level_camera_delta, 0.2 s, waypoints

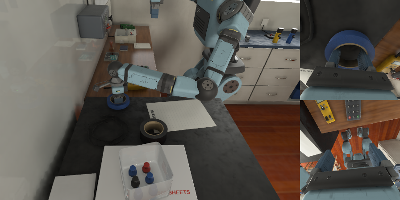R 37 259 1186, 0 100 0, -5 0 100, 94. L -132 579 750, 0 100 0, -23 0 97, 48. Camera 604, 3 61 80, 100 -5 0

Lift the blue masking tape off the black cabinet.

R500500500 L492486486500500500503
